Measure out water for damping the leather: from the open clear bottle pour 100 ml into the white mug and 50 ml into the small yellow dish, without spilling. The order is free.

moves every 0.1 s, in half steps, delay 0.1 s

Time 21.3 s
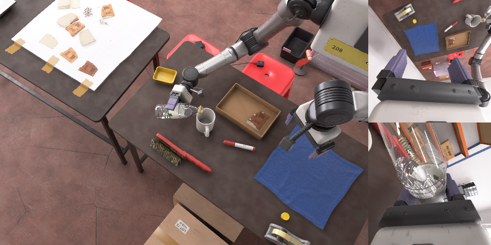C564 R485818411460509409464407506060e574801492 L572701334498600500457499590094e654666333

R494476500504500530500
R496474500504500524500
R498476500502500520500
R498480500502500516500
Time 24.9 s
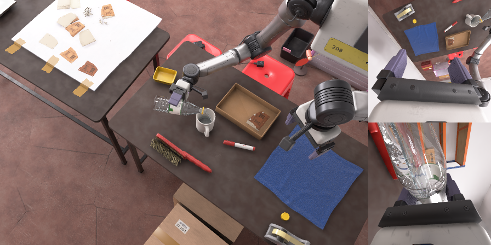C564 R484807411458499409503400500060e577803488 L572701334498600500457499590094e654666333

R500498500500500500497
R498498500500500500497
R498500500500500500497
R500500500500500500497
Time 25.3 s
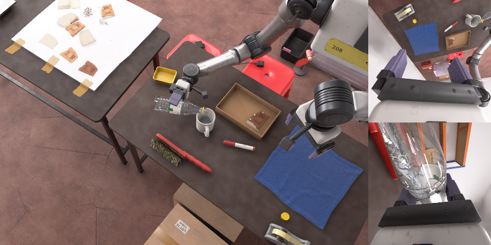C564 R484807411458499409503400499060e577803489 L572701334498600500457499590094e654666333

R500500500500500500497
R500498500500500500497
R500498500500500500497
R500498500500500500497
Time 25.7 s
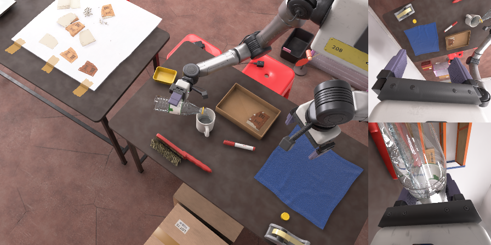C564 R484807411458499409504400499060e577803489 L572701334498600500457499590094e654666333

R500500500500500500497
R500500500500500500497
R498500500500500500497
R498500500500500500497
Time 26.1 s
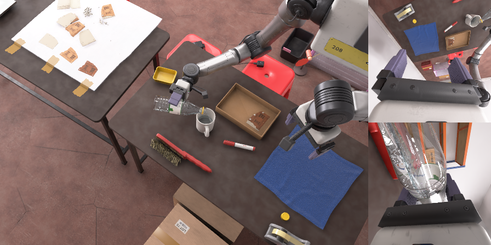C564 R484807411458499409504400499060e577803489 L572701334498600500457499590094e654666333

R500498500500500500497
R500498500500500500497
hold
hold
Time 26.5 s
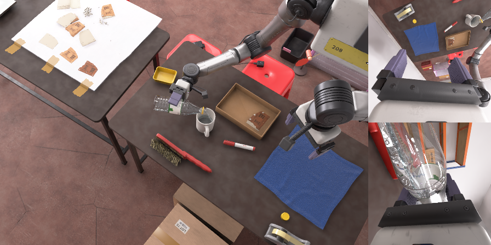C564 R484807411458499409504400499060e577803489 L572701334498600500457499590094e654666333

R500504500498500496497
R498516500498500486497
R498528500496500476497
R500536500496500470500
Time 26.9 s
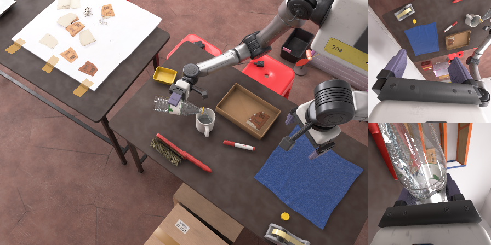C564 R484808411458500409499400500060e577803489 L572701334498600500457499590094e654666333

R502540500494500466500
R504534500494500464500
R504526498496500464497
R502518500496500464497e482486524
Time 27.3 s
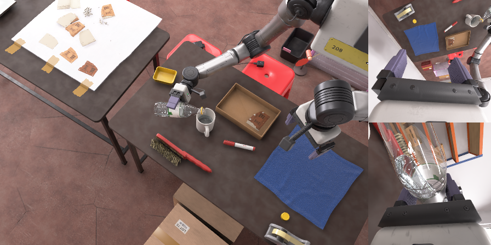C564 R485816411459506409475403505060e576802490 L572701334498600500457499590094e654666333

R498510502496500464497e478484526
R498498502494500464497e474484528
R498488500494500466497
R500482500494500466497
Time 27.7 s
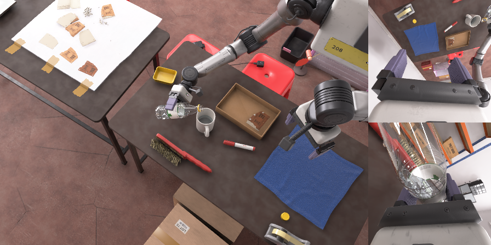C564 R485818411462513408450414508060e572799495 L572701334498600500457499590094e654666333

R502482500496500470497
R502486498498500478497
R502490498498500488497
R502496500498500494497
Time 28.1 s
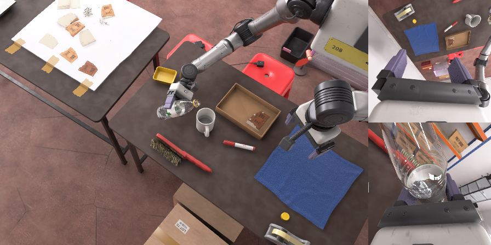C564 R485815411465518408433427511060e566795501 L572701334498600500457499590094e654666333

R502498500498500496497
R500498500500500498497
R498498500500500500497
hold
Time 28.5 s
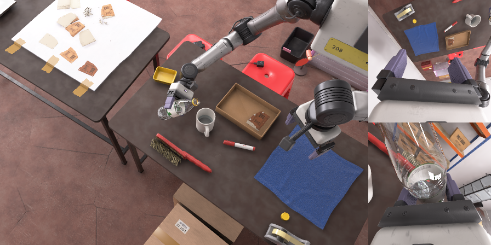C564 R485815411466519408430430512060e566795502 L572701334498600500457499590094e654666333

hold
hold
hold
hold
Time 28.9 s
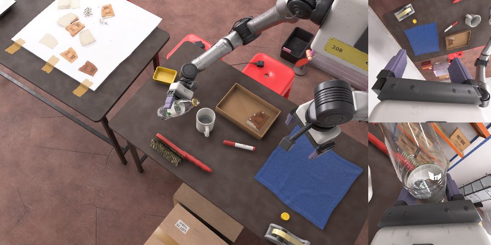C564 R485815411466518408430430512060e566795502 L572701334498600500457499590094e654666333

hold
hold
hold
hold
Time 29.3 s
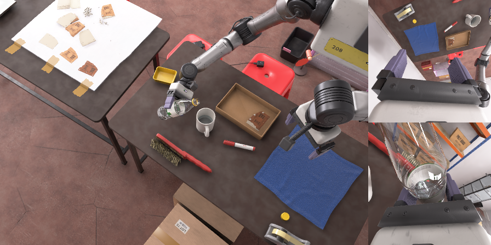C564 R485815411466518408430429512060e566795502 L572701334498600500457499590094e654666333

hold
hold
hold
hold
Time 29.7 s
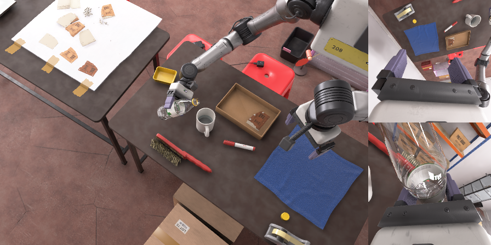C564 R485815411466518408430429512060e566795502 L572701334498600500457499590094e654666333

R494488514500502500500
R486476530502504500500
R476464546502508498500
R471460558502510496500
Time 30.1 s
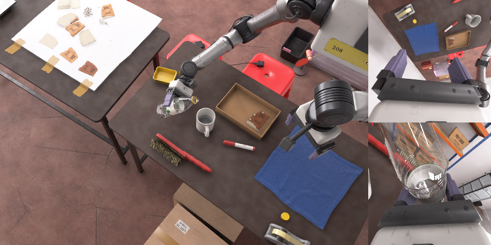C564 R484812414464519408430430513060e565793505 L572701334498600500457499590094e654666333

R465460574502512496500
R459468586502514496500
R455482594502516496500
R453494599502516496500e504478534
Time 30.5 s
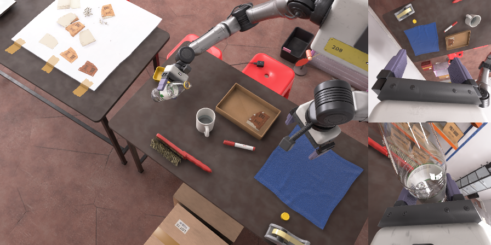C564 R477804429457522412429432518060e564786516 L572701334498600500457499590094e654666333

R453500599504514496500e504480528
R451500599504514496500e502484522
R451500599504516496500e500486518
R453502599502516496500e498486516
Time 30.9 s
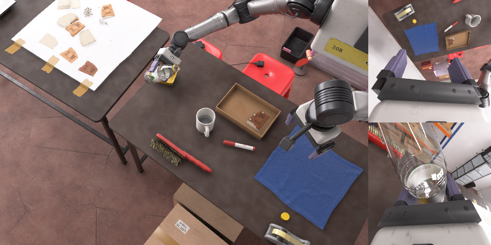C564 R467804450449525418429434524060e565782522 L572701334498600500457499590094e654666333

R453502599502516496497
R453506597502516496497
R457516590502514496497
R461526584502514494500
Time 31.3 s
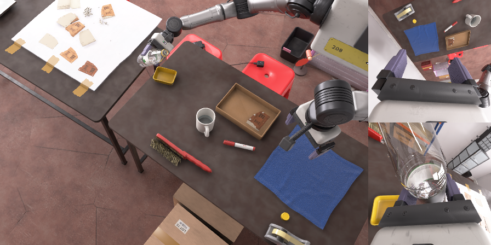C564 R456805474440529425430436532060e563779524 L572701334498600500457499590094e654666333

R467534570502512494497
R473538558500512494500
R478536546500510494500
R482530536500508496500
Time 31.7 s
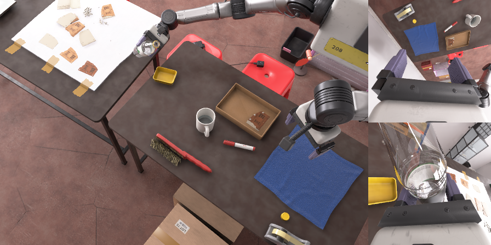C564 R450811487436531430430438537060e560779522 L572701334498600500457499590094e654666333

R488516522502504500497
R494506510504502502500
R498502502504500504500
R500502500504500504500
